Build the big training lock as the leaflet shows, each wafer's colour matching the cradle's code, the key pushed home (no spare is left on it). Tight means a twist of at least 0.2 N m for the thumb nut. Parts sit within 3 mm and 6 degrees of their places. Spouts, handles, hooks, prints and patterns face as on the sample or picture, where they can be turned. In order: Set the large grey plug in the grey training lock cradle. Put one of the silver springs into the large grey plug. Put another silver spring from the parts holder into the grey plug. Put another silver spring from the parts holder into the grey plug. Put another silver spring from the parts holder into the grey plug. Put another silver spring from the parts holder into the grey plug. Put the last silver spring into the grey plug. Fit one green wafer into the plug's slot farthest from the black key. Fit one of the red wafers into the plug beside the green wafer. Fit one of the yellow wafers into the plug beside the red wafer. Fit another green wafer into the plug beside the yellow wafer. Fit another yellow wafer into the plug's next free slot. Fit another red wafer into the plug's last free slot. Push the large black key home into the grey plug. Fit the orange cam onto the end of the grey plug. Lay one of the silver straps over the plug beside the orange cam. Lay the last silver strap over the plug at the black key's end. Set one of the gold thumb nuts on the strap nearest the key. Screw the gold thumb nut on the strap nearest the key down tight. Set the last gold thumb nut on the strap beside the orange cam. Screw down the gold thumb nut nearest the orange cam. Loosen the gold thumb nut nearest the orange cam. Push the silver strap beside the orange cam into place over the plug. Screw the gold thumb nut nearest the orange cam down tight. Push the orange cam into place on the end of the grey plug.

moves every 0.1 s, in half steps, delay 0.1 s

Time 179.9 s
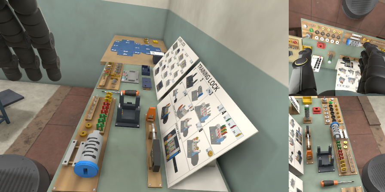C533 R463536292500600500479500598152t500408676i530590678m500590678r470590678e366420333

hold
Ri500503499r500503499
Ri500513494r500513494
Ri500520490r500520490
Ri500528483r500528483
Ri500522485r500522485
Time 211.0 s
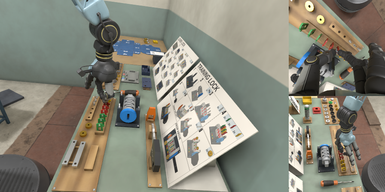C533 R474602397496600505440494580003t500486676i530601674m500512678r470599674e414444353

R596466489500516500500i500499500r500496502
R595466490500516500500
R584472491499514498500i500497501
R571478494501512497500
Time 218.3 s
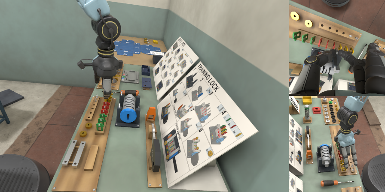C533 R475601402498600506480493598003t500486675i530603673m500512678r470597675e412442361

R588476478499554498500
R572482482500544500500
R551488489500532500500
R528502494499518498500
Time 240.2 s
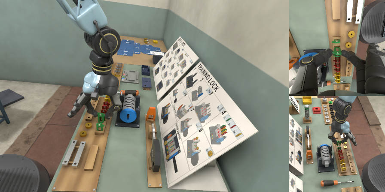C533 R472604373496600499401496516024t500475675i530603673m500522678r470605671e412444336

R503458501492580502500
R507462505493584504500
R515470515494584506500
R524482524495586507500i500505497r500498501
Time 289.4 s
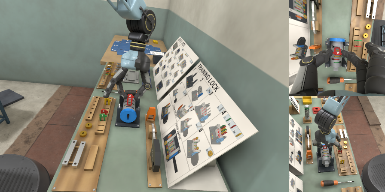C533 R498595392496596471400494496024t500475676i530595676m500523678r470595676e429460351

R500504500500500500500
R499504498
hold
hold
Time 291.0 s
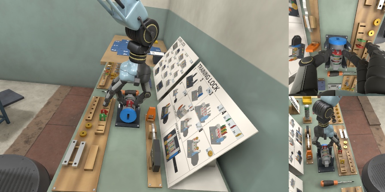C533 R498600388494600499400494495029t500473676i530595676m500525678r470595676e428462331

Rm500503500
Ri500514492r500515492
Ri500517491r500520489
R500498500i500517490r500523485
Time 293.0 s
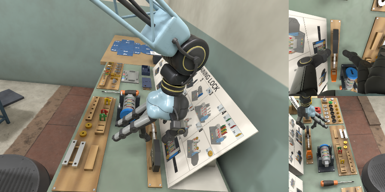C533 R523600341495600500400495497035t500470676i530625657m500528678r470622659e429476309

hold
R500502500
hold
hold
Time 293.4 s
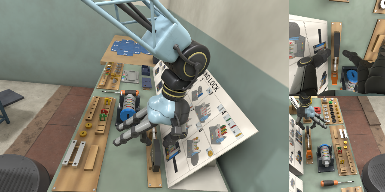C533 R523601340495600500400495497035t500470676i530625657m500528678r470622659e430477309

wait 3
R500514500
R500528500
R500532500501500502500
R497526499t500502500m500499500r500502498
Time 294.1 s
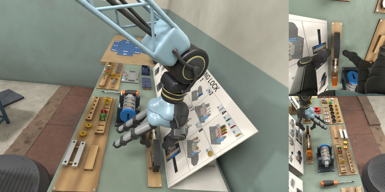C533 R523605340495600500400495497035t500470676i530625657m500528678r470622659e431479309

R497516499t500505500m500496500
R500508500
Rt500505500m500496500r500503497
Rt500505500m500496500
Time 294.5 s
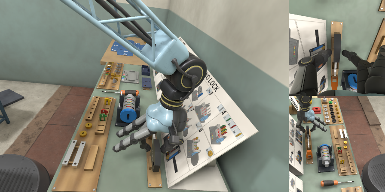C533 R523609340494600500400494497028t500473676i530625657m500525678r470621660e432481309

Rt500505500m500496500
Rt500505500m500496500
Rt500505500m500496500
Rt500505500m500496500
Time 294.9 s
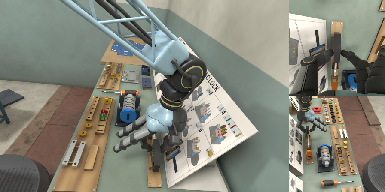C533 R523608340494600500400494497018t500479676i530625657m500520678r470621661e432481309

Rt500499500m500496500
Rt500503499m500496499
Rt500511496i500495504m500484494r500501499
Rt500520492i500493506m500474488r500497502
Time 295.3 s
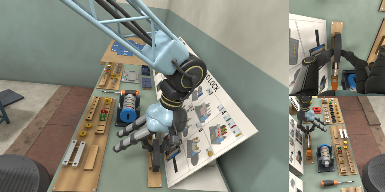C533 R523608340494600500400494497015t500480676i530625657m500518678r470621661e432481309

Rt500522490i500493506m500470485r500494505
Rt500522490i500492506m500469484r500493505
Ri500492506r500495503
R500496500i500492506r500496503
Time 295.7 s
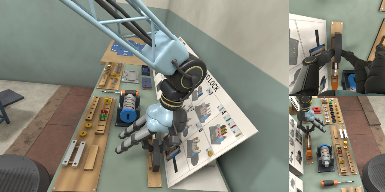C533 R523609340494600500400494497011t500482675i530615665m500517677r470612667e432481309

R500484500i500492505r500493504
R498468501i500492505r500493504
R496468500i500492505r500496502
R491478500i500492504r500495502
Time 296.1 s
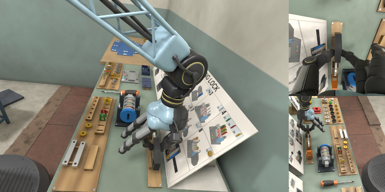C533 R523604340495600500400495497011t500482675i530606671m500517677r470604672e430478309

R473492501r500495503
R454498502
R431504503i500496502r500495502
R419508505i500496502r500498501
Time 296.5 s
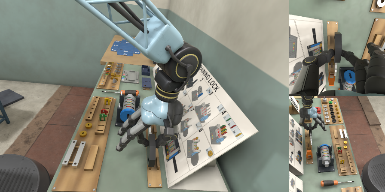C533 R515603341495600500400495497011t500482675i530598675m500517677r470600675e425471308

R420508504
R434506504r500498501
R458510502r500498500
R479512502
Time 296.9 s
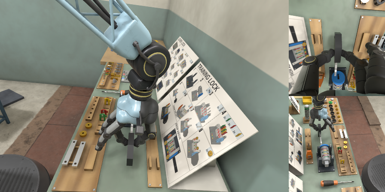C533 R500605341495600500400495497011t500482675i530595676m500517677r470597676e419464306

R493508499r500499500
hold
hold
hold
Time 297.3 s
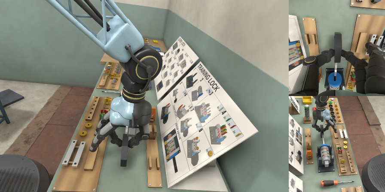C533 R498606341495600500400495497011t500482675i530595676m500517677r470595676e419464306

hold
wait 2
R502498508499500503500
R502498517501500506500
R502498521
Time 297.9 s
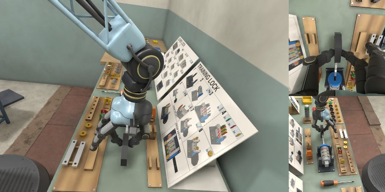C533 R498606343492600500400492497011t500482675i530595676m500517677r470595676e420465307

R500498521
R499498528
R499500537
R499502544
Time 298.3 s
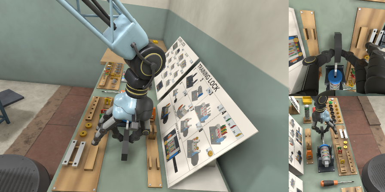C533 R498606348492600500400492497011t500482675i530595676m500517677r470595676e422465310

R498500547e510502515
R499500548
R498500547
R498500547
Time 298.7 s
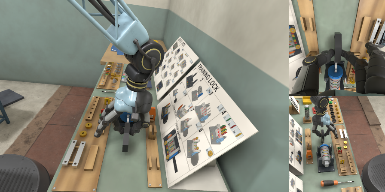C533 R498606357492600500400492497011t500482675i530595676m500517677r470595676e424466313

R499498548
R499500548
R499500548
R498500547
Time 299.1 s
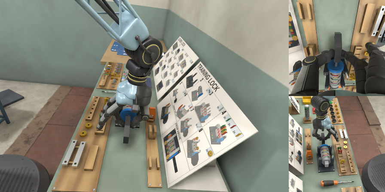C533 R498606366492600500400492497011t500482675i530595676m500517677r470595676e426466318

R498498542
R498500535
R499500528
R499500523
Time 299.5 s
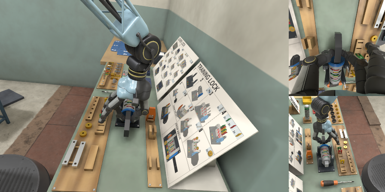C533 R498606372492600500400492497011t500482675i530595676m500517677r470595676e427466322

R498500522
hold
hold
hold
